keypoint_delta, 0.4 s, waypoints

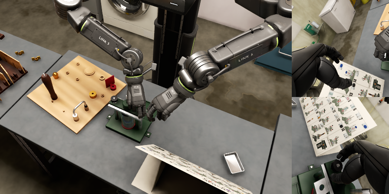R -6 812 536, 0 100 0, 17 0 -99, 38, tips 12 14 105, 20 65 105, 6 65 106, -8 34 53, -18 33 47. L 61 664 424, 0 100 0, 92 0 39, 50, tips 12 -8 104, 20 -70 106, 5 -71 105, -8 -34 56, -18 -33 50. Base. Camera 985, 2 81 59, 100 -2 0

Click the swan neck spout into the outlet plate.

R475446481495500488505500513t502506499i500497499m499496499r500500503l500500502 L499500500497500498505500502t500500500i500501500m500500500r500500500l500500500 B500500500
